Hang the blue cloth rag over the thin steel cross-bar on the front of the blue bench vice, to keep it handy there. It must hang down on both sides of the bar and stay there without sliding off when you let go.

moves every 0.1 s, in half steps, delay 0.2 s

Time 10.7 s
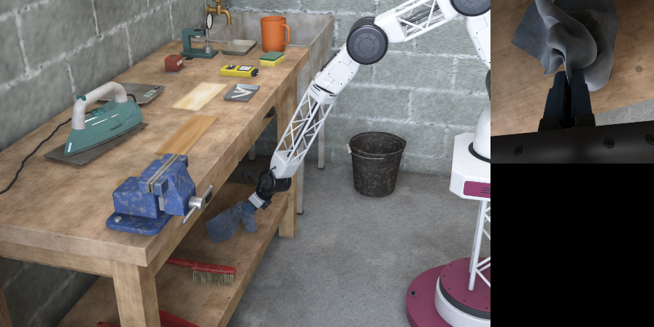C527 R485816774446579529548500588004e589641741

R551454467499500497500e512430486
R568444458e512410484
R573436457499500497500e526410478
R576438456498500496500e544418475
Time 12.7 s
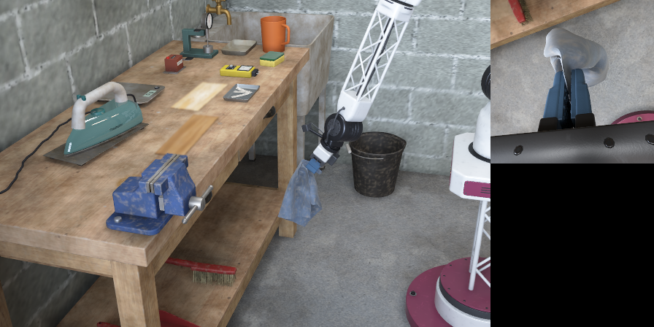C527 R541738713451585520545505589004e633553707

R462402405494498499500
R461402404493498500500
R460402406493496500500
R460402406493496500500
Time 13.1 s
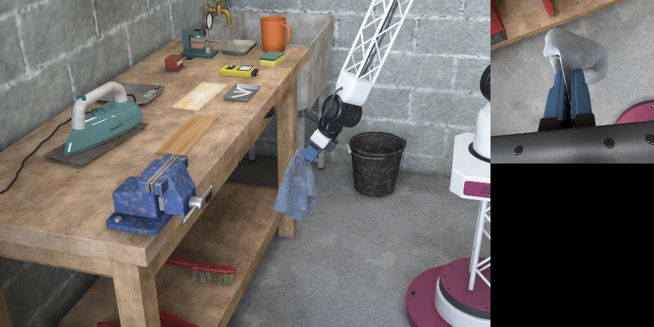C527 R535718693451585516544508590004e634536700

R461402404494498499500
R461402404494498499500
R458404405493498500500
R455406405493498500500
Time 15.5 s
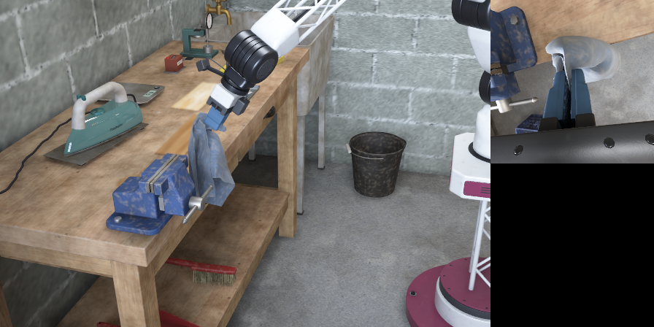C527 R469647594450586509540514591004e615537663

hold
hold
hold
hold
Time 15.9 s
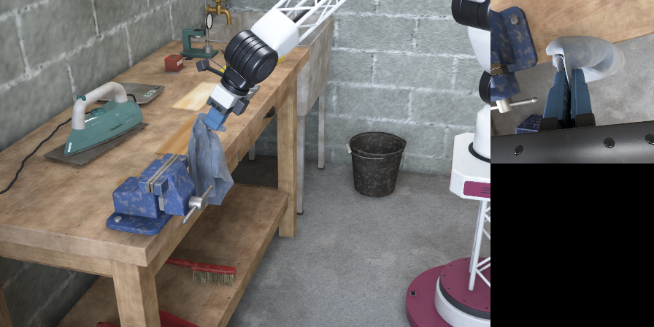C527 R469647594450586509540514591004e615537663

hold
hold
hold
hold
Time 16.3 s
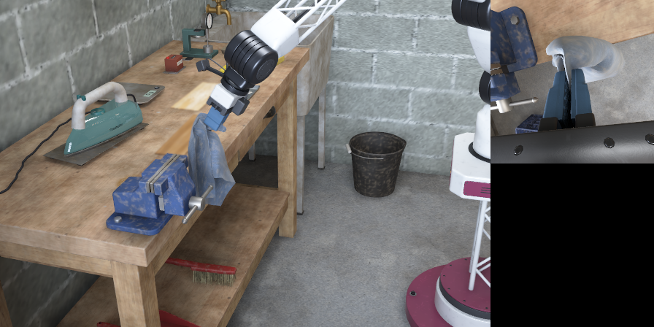C527 R469647594450586509540514591004e615537663

hold
hold
hold
R480500495
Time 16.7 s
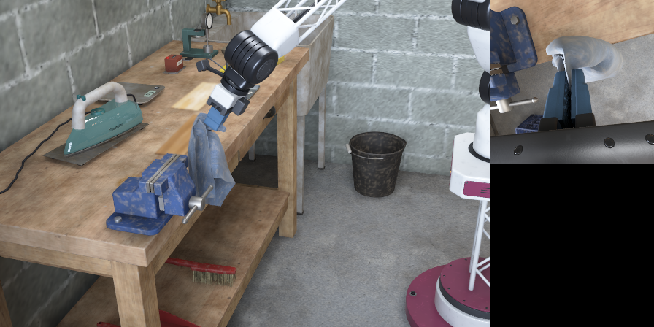C527 R469647594450586509540514591004e615537663

R457500487
R441502473
R439500458498500499500
R448500442
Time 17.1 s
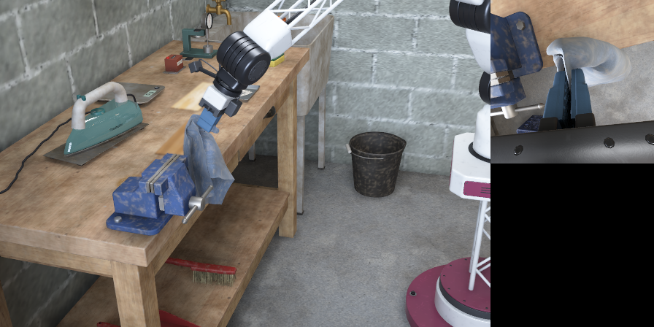C527 R462647591450586509540514591004e609541660

R463498433
R475498426500500500500
R481500425
R483500426
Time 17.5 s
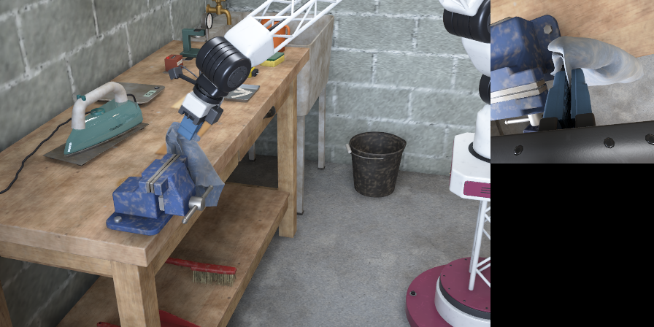C527 R453647578451587509540514591004e602550652

R484500424
R489504422
R499508426
R517514434
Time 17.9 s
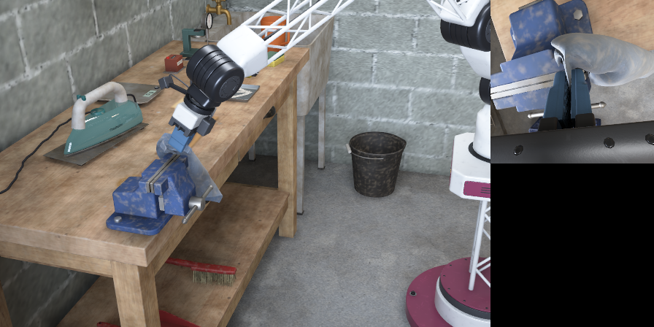C527 R450648562451587509540513591004e597559643

R535522442
R548526452
R557530457
R557540461500500500500
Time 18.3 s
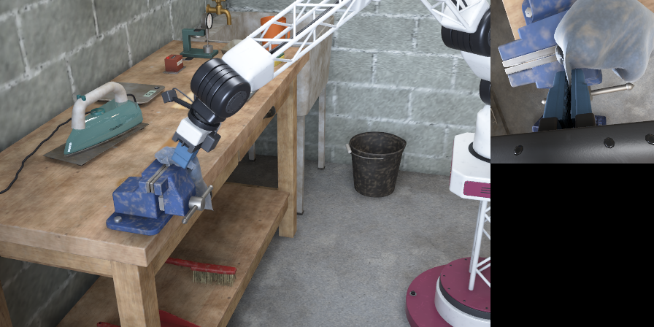C527 R456651549450586509540514591004e599562636

R554546466
R552550470501500503500
R548554477500498504500
R544558479500498504500
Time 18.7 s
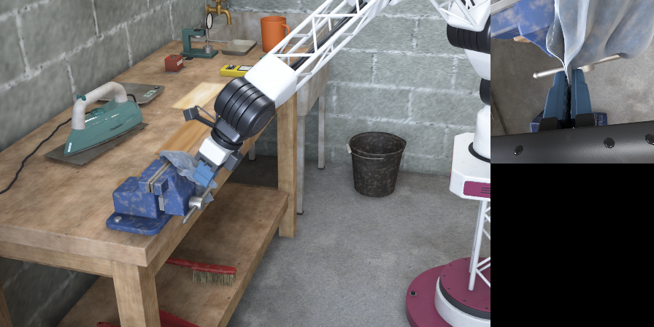C527 R468660542450586509540514591004e604561632

R539560483501500505500
R536566486501500505500
R530570487501500505500
R525570489500500507500
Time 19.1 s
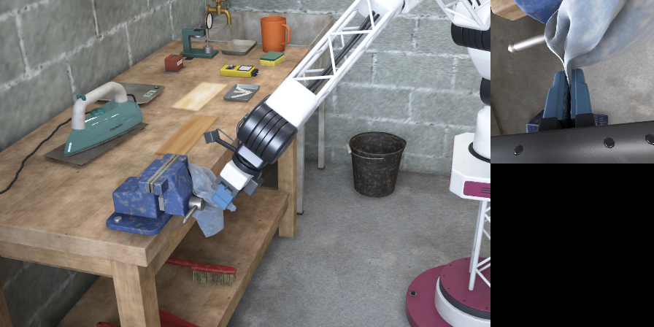C527 R476673539446584510539515591004e606562629

R521572491
R516562496500500504500
R511544497500500504500
R508524498
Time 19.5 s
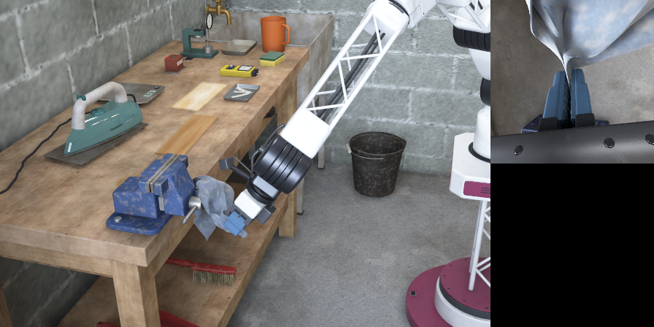C527 R481687537443582510539516591004e606566624

R503508499
hold
hold
hold
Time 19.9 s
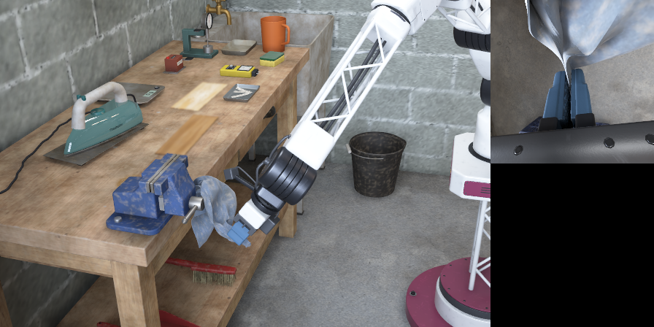C527 R482690537442581510539516591004e606567624

hold
hold
hold
hold
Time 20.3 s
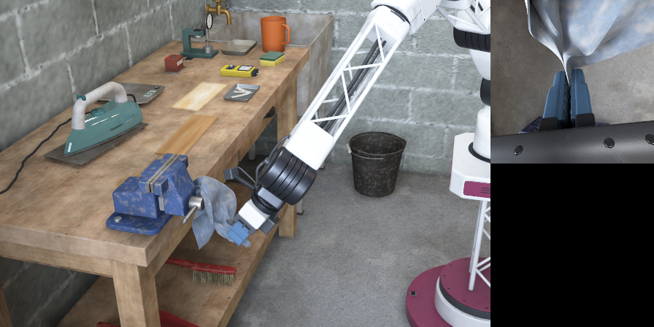C527 R482690537442581510539516591004e606567624

hold
hold
hold
hold
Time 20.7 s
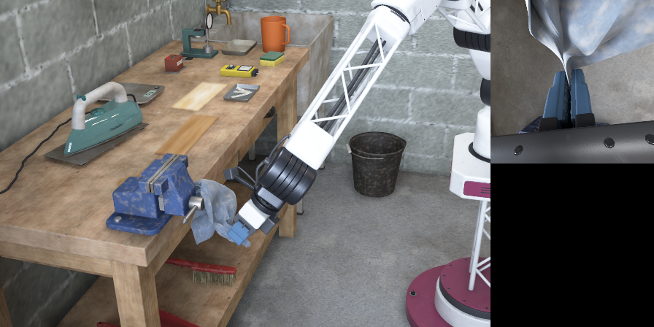C527 R482690537442581510539516591004e606567624

hold
hold
hold
hold
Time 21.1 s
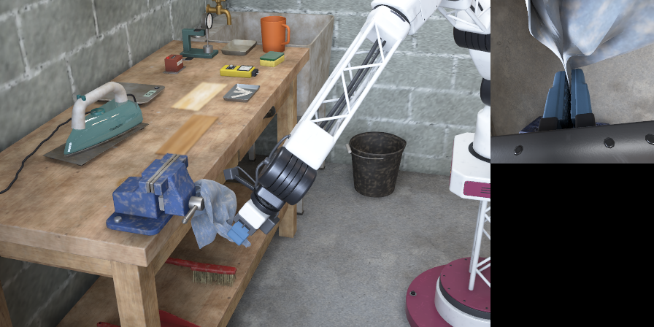C527 R482690537442581510539516591004e606567624

hold
hold
hold
R500500500500500500540
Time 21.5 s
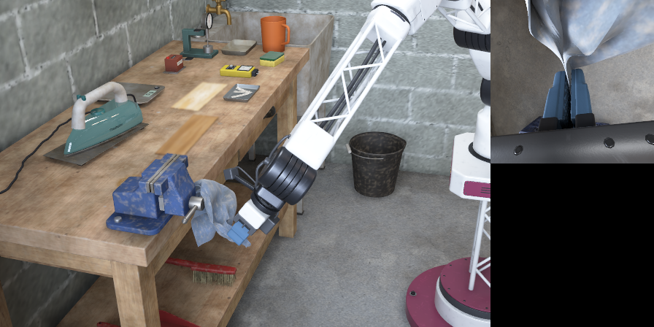C527 R482690537442581510539516591004e606567624

R500500500500500500540
R501500498500500500540
R501500498500500500540
R500500500500500500530
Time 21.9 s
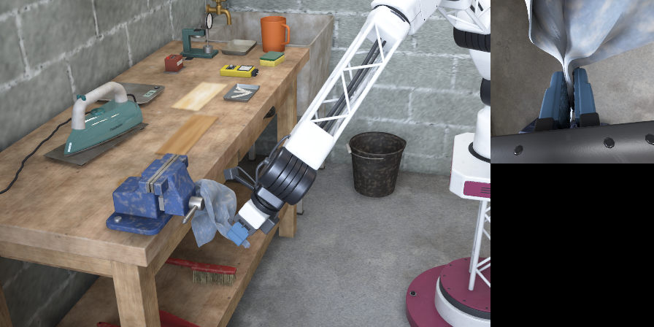C527 R482690536442581510539516591023e606567623

hold
hold
hold
R503498499500500500511
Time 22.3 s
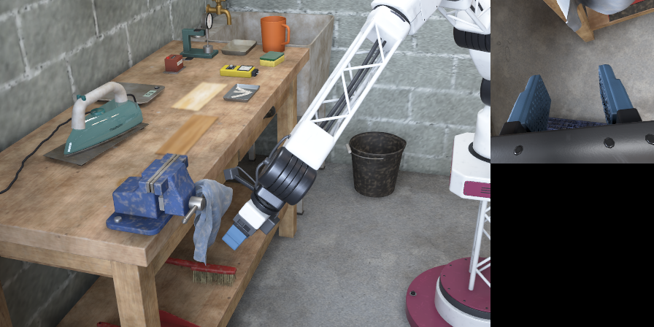C527 R482690536442581510539516591053e606567623

R519492499
R538484498500500500517
R559474501
R571470508500500500514
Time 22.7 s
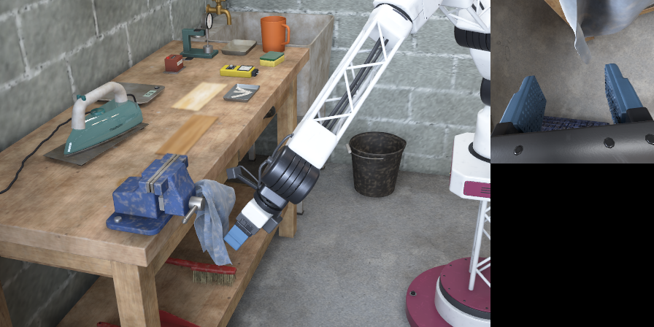C527 R486689536442581510539516591079e608564624

R577460523
R576460541499500497500
R567458561499500495500
R555458577499500495500
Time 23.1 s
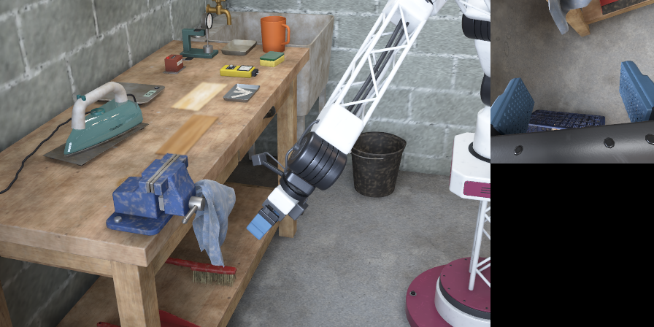C527 R501681541442581510538516591093e619552630

R547456587500500496500e540430562
R546458589501500494500
R546462584500500493500
R541464577
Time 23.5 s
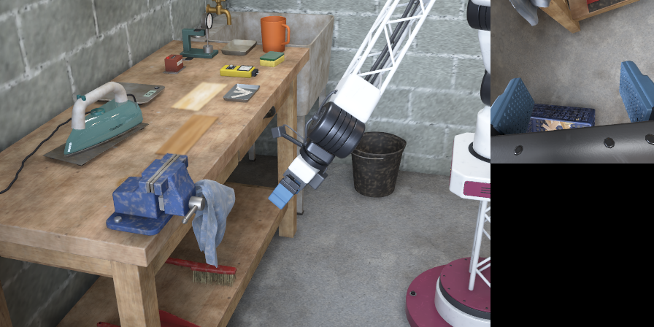C527 R512672558445583509539516591093e628538643

R530472561500502496500
R520482541
R510490522
hold
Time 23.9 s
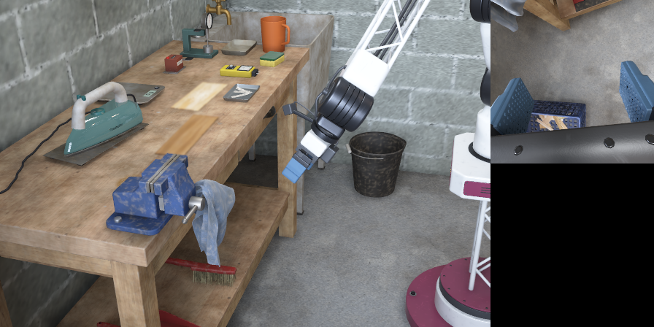C527 R519666571447585509539515591093e635530653

hold
hold
hold
hold
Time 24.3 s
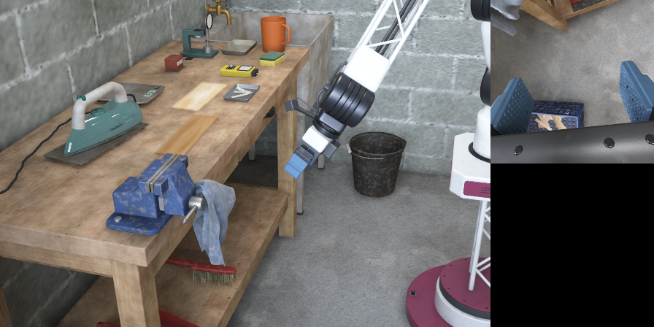C527 R519666572448585509540515591093e636530654

hold
hold
hold
hold
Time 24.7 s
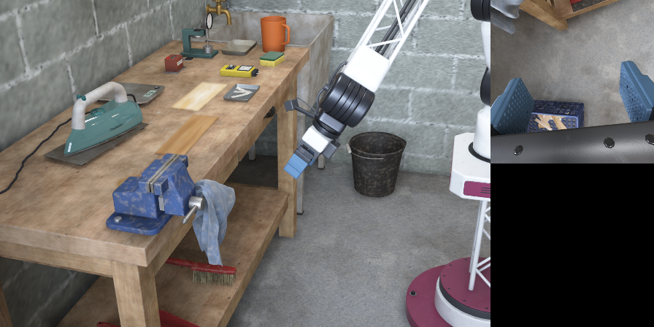C527 R519666572448585509540515591093e636530654

hold
hold
hold
hold
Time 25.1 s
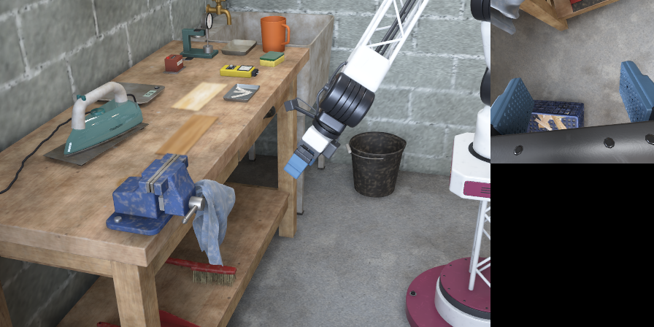C527 R519666572448585509540515591093e636530653

done
